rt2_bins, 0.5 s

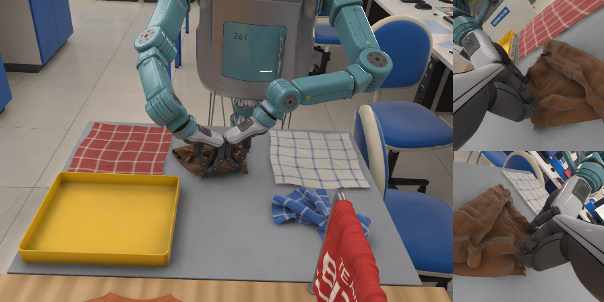R 568 -69 31, -2 3 -100, -34 94 3, 0, tips 15 38 125, 23 50 126, 4 47 126. L 534 -4 31, 2 -3 -100, -45 89 -4, 0, tips 14 -36 125, 23 -47 125, 4 -47 126. Base. Camera 1446 62 685, -82 -8 -56, -13 99 5

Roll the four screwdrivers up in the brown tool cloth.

0 120 124 142 146 120 130 255 128 128 128 128 128 128 128 128 128 119 125 141 121 110 128 255 128 132 130 128 126 129 128 127 128 128 128 128
